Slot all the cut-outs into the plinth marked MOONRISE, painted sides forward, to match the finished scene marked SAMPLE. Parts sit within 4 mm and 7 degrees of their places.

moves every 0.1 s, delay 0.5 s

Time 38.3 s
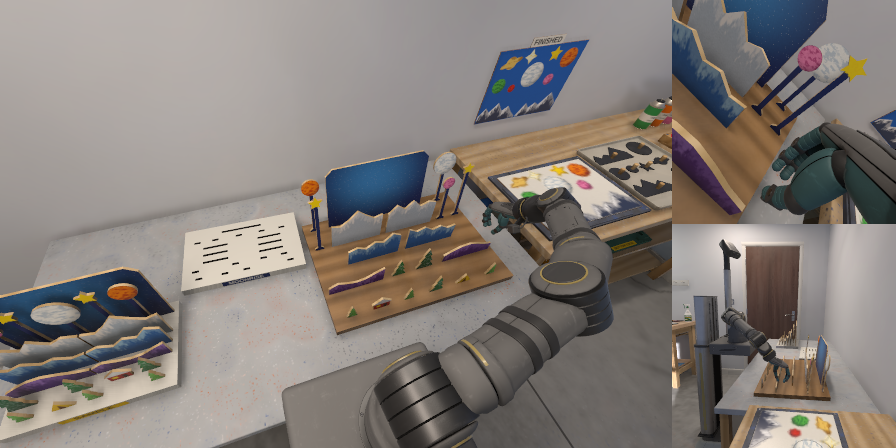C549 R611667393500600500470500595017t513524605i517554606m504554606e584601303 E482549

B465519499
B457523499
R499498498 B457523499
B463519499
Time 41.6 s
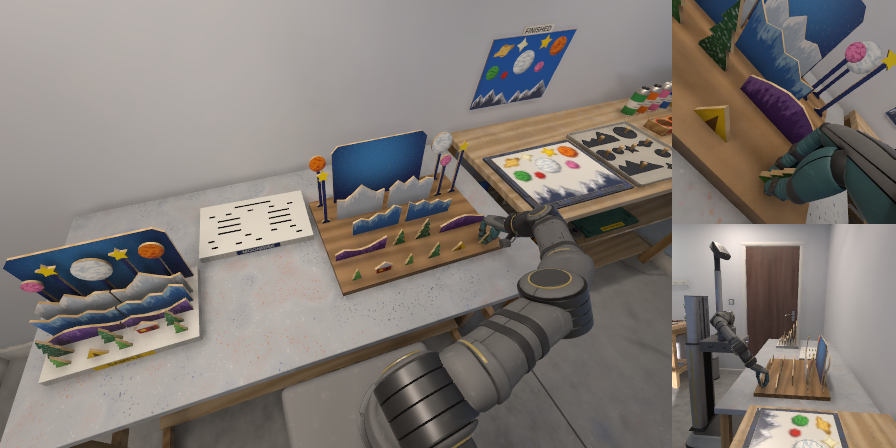C549 R611681393500600500470500595003t513530606i518546606m504546606e583609305 E482549

R499498501
R499491501
R498484501
R493479501
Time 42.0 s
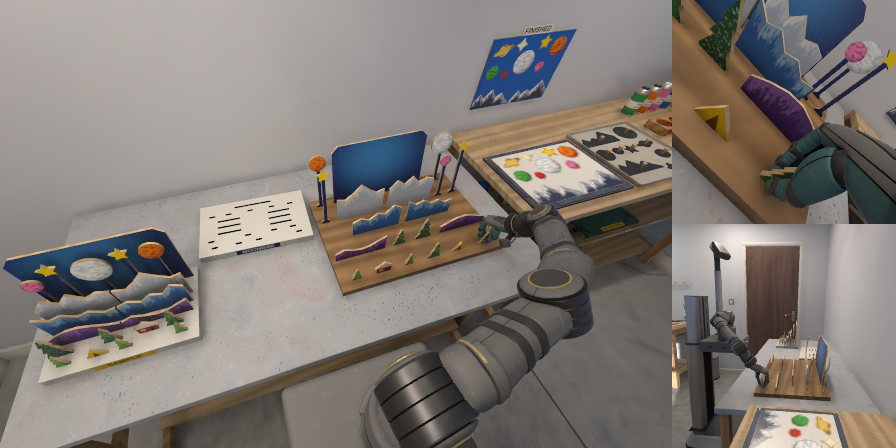C549 R611681392500600500470500595002t513531604i518546606m504546605e583609305 E482549

R484477501
R471471502
R460467503
R451465503
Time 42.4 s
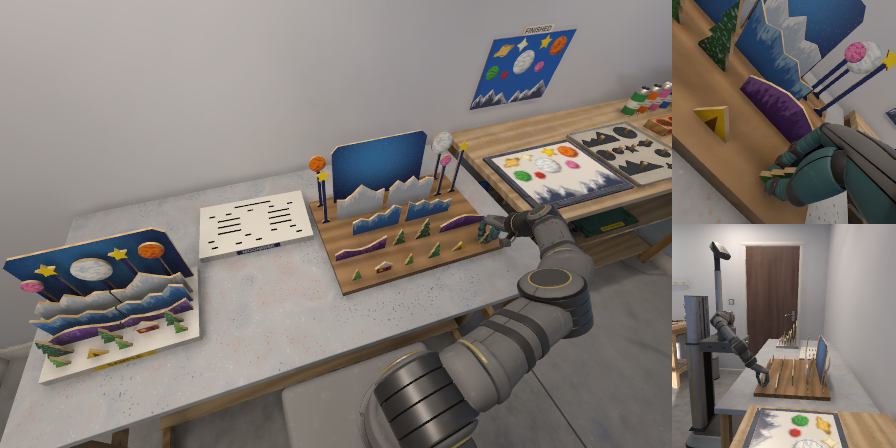C549 R611680393500600500470500595002t513531605i518546606m504547606e583609305 E482549

R448466503500501500500
R446468503
R444470504
R442475504
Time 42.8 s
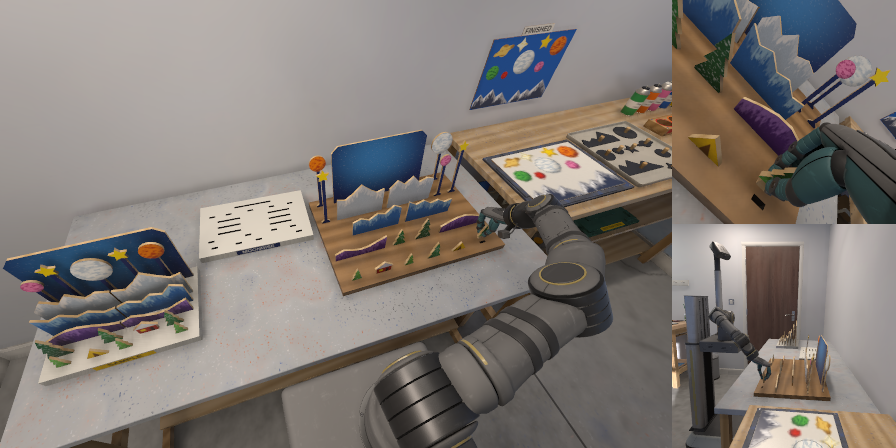C549 R606671393500600500470500595002t513531605i518545606m504547606e584600302 E482549

R441479503
R439485503500500501500t502508497e476474503
R438489503500501501500e474477506
R438495503e471480509
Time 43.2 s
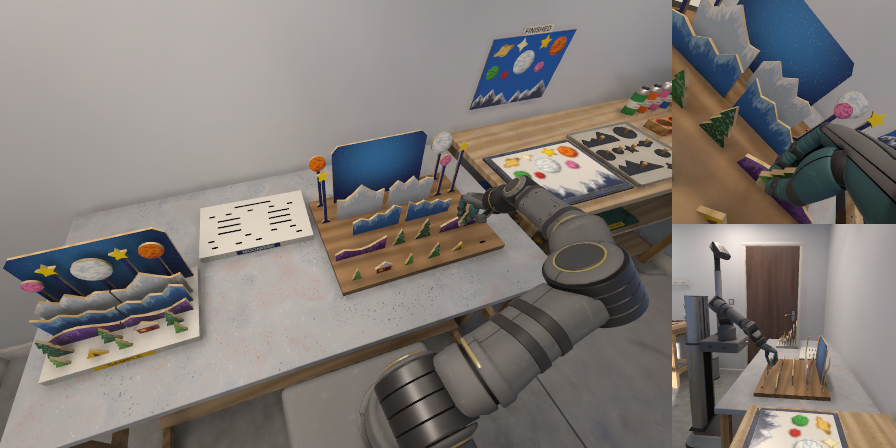C549 R587659394501600500471500596002t513531605i518545606m504547606e579583300 E482549

R438499502e468482512
R437503502e465485514
R437506502500501500500e463487515
R438509502
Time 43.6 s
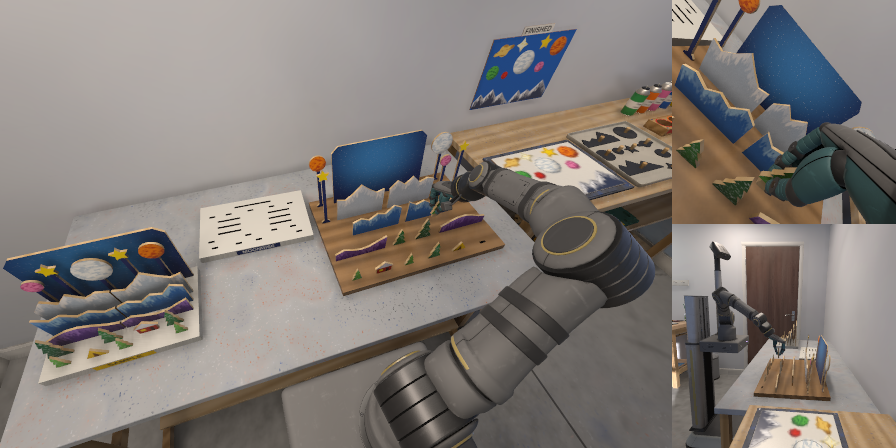C549 R566651396500600501471500596002t513531605i518546606m504547606e570571300 E482549

R438510503500501500500
R438509503500501500500
R438508504
R438507504500501500500
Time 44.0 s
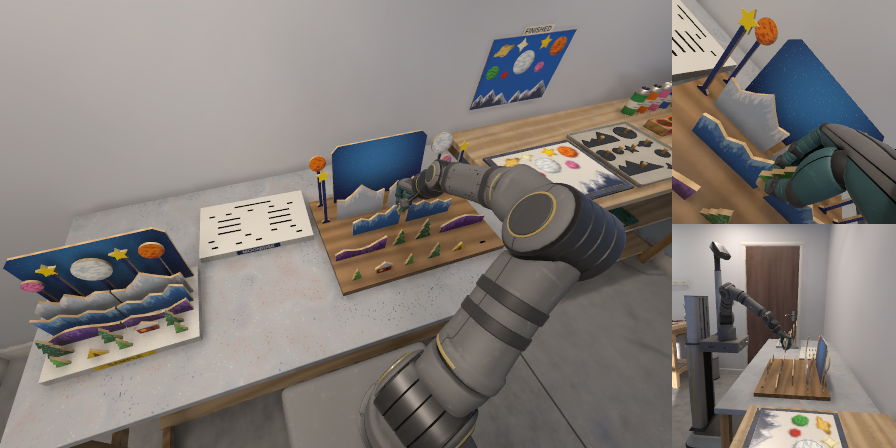C549 R542650397500600500472500596002t513531604i518546606m504546606e559564304 E482549

R438507503
R437509501
R437510500
R438512498
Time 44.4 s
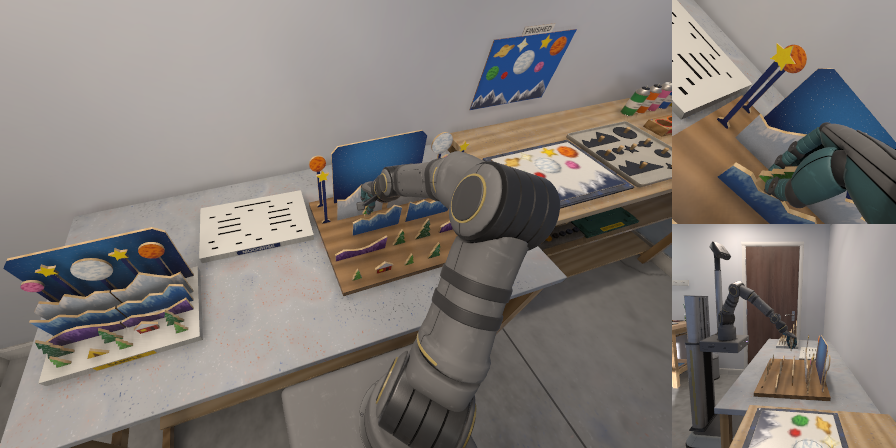C549 R519654398500600500473500596002t513531604i518546606m504546606e543561311 E482549

R439514497
R439516495
R439517495
R440518494
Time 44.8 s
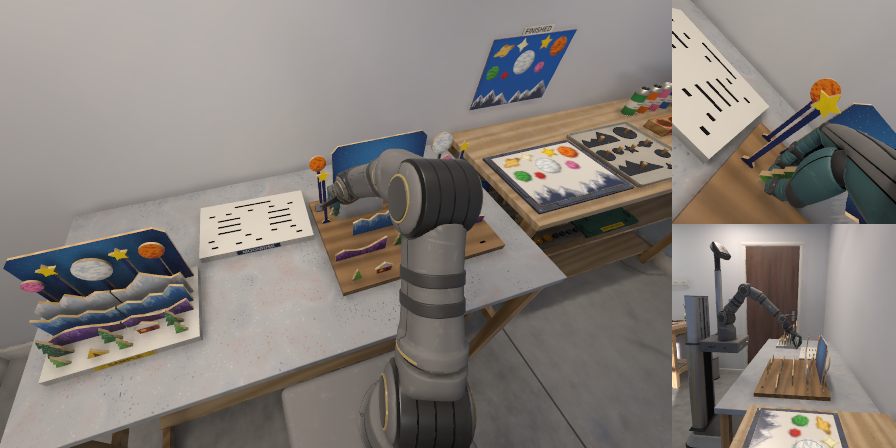C549 R496657399500600500474500597002t513531604i518546606m504546606e525562315 E482549

R441518494
R446518494
R452518494
R466516496
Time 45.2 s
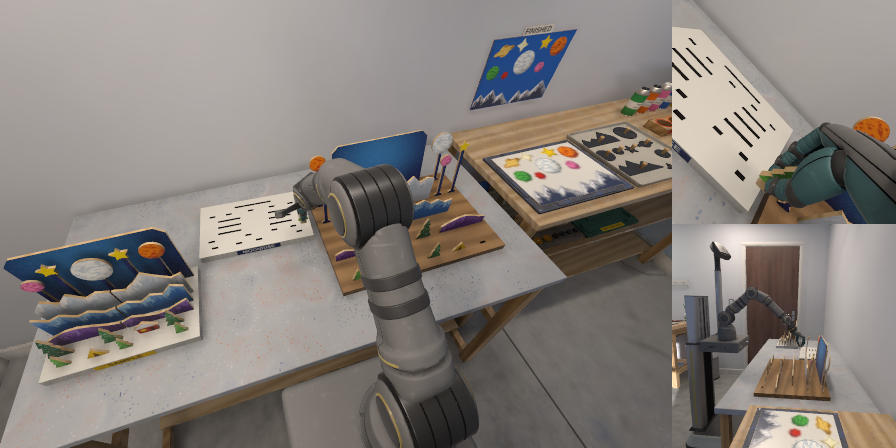C549 R473662398500600500474500597002t513531604i518546606m504546606e508568316 E482549

R481514497
R493508499
hold
hold
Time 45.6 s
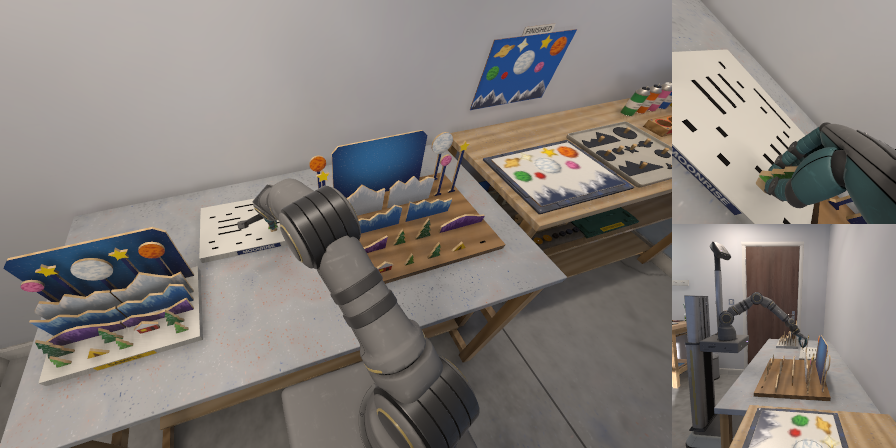C549 R451669396500600500474500597002t513531604i518546606m504546606e493577315 E482549

hold
hold
hold
R503499501
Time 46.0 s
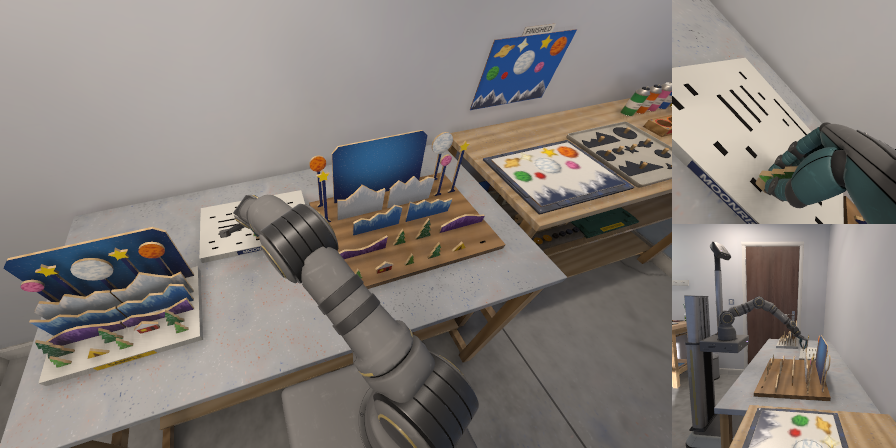C549 R442674395500600500474500597002t513531604i518546606m504546606e487584315 E482549

hold
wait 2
R500500501500501500500
R500502501501501500500
R499504501502502499500
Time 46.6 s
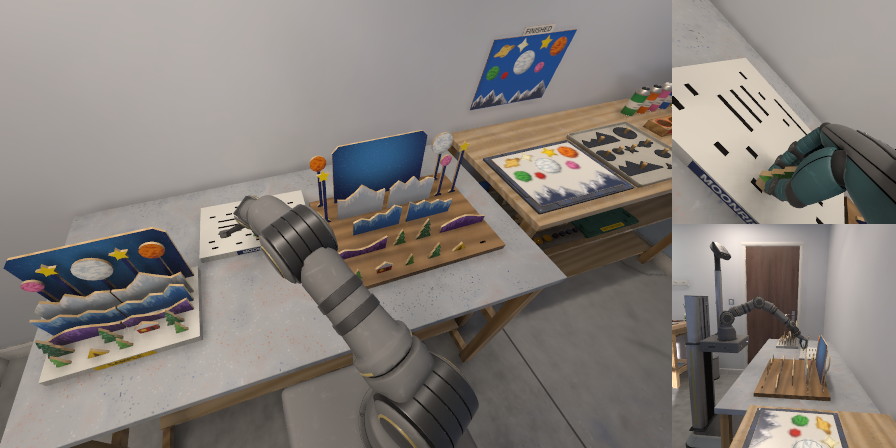C549 R442674395500600500474500597002t513531604i518546606m504546606e487584315 E482549

R499505501
R499505501502501499500
R500505501
R500506501
R500506500
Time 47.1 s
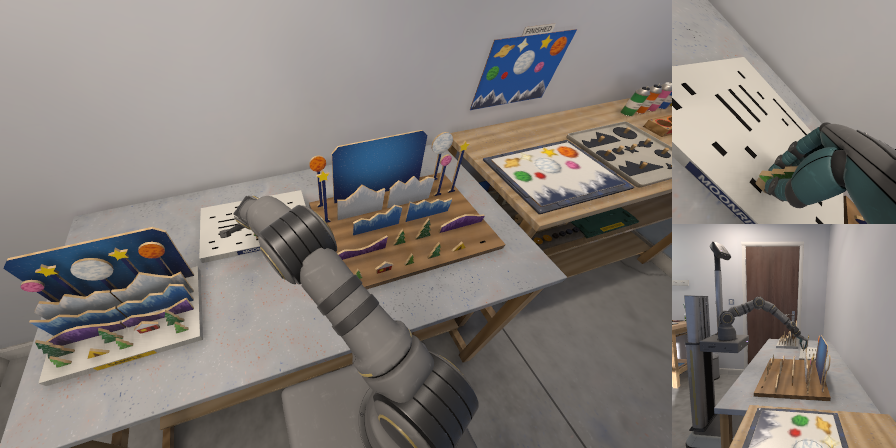C549 R442675396500600501475499597002t513531604i518546606m504546606e486585315 E482549

R501506500
R501507500
R501506500
R501504500
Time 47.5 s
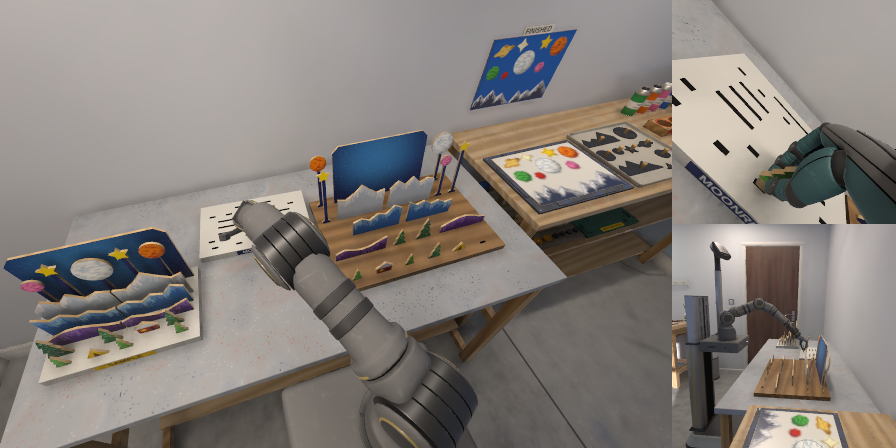C549 R441677396501600503476497597002t513531604i518546606m504546606e484587314 E482549

hold
hold
hold
Rt500504499i499496499m500498499
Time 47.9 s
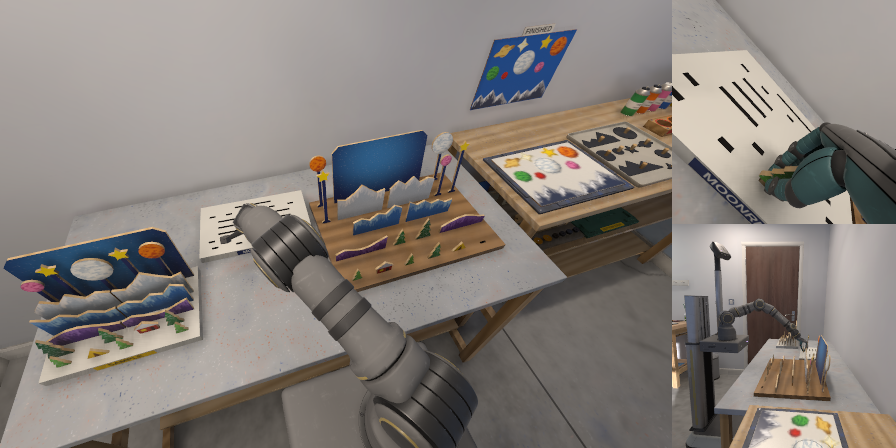C549 R441679396501600503476497597002t514531604i518546606m504546606e483588314 E482549

Rt500501500i500499500m500499500
Rt500499500i500501500m500501500
Rt500499500i500502500m500502500
Rt500498500i500502500m500503500
Rt500498500i500503500m500503500
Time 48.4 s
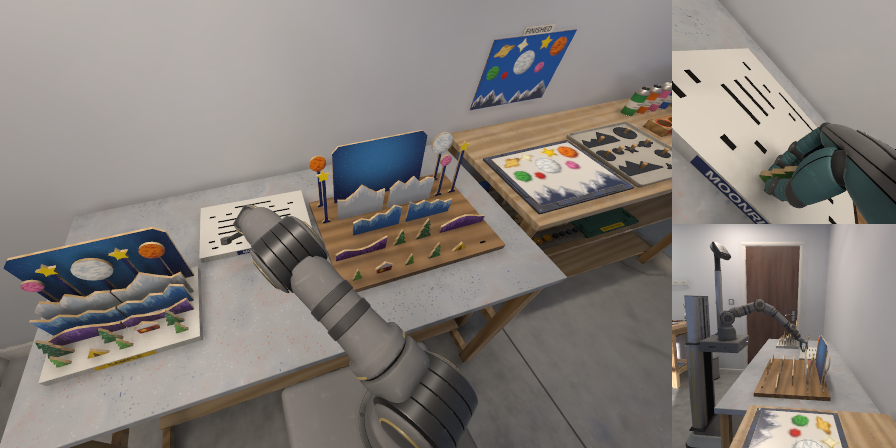C549 R441680396501600503476497597002t514531604i518546606m504546606e483589314 E482549

Rt500495500i500507500m500506500
hold
hold
hold
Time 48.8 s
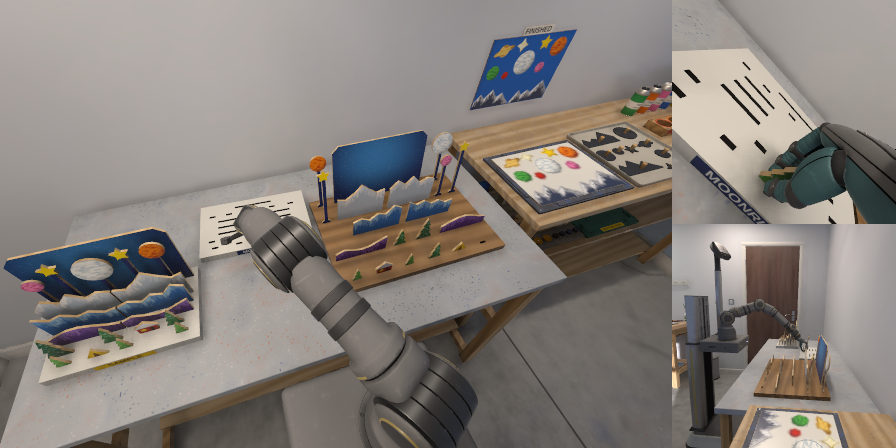C549 R441680396501600503476497597005t513530605i518547606m504548606e483589314 E482549

hold
hold
R501495500
R501484500
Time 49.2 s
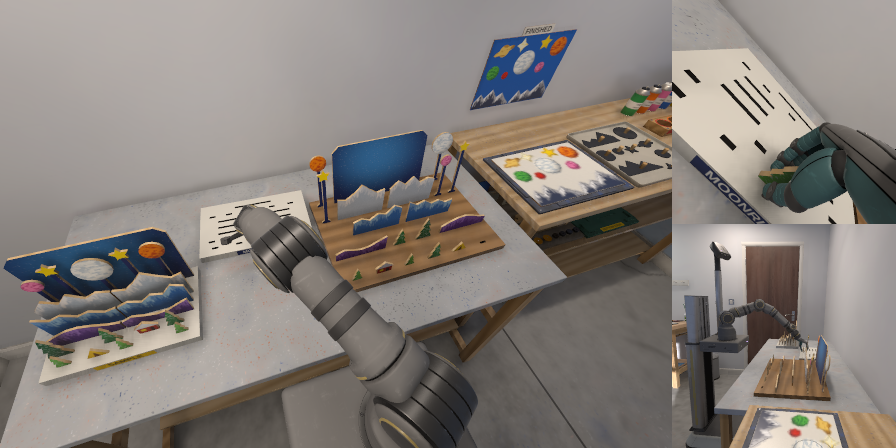C549 R441680396501600503476497597015t513526605i518553606m504553606e483589314 E482549

R501473500
R502468500
R507470498
R520476495
R535480491499499500500
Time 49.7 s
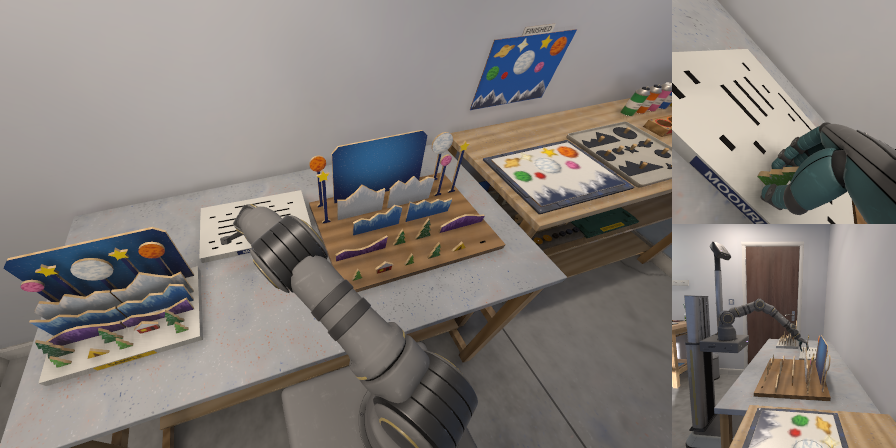C549 R441679396501600503476497597017t513525605i518555606m504554606e483589314 E482549

R549481486
R557482483499499500500
R561485480499499500500
R562489478499498501500
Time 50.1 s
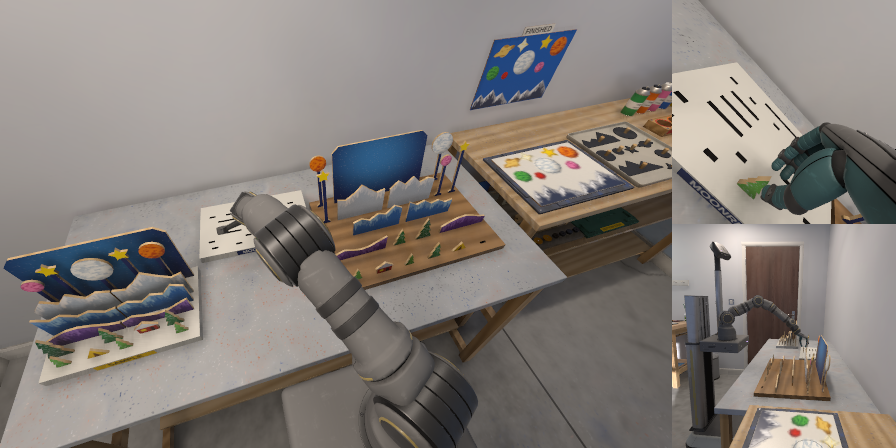C549 R443668395501600503476497597017t513525605i518555606m504554606e486582313 E482549

R562494476498497501500
R561499474498496501500
R559503472
R558505470499498500500
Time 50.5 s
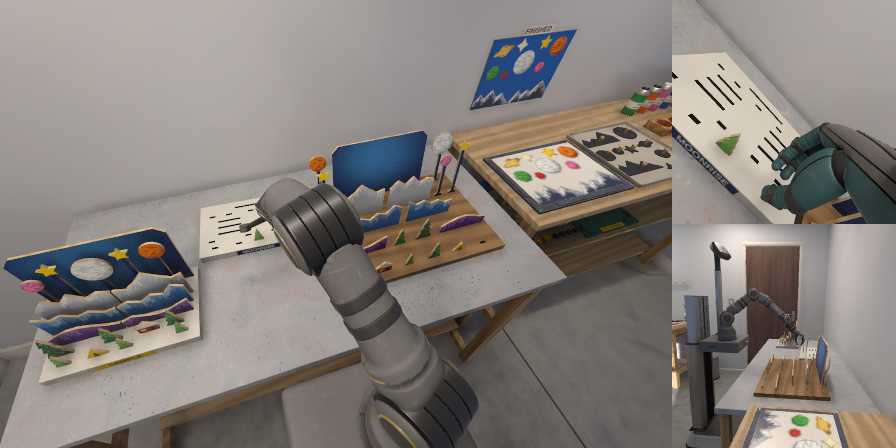C549 R461661390501600503475498597017t513525605i518555606m504554606e494569309 E482549

R556508468
R554511467499499500500
R551513467
R543513471
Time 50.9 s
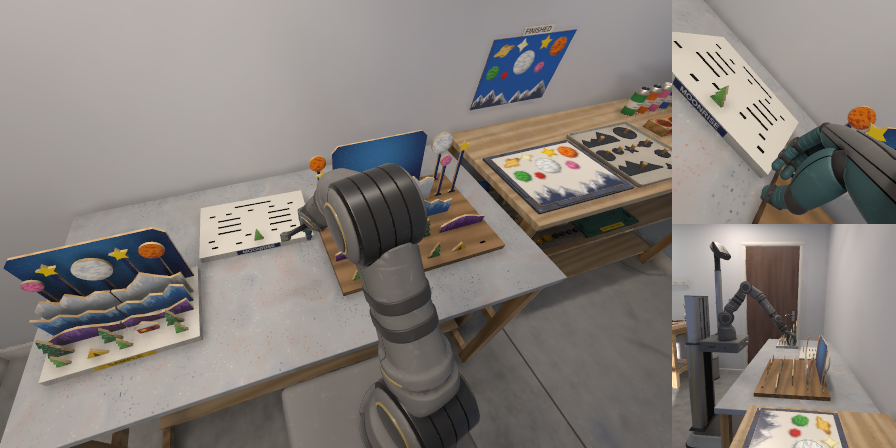C549 R483660381499600501471498596017t513525605i518555606m504554606e509558304 E482549

R529513480
R516511490e499502504
R507507497
hold
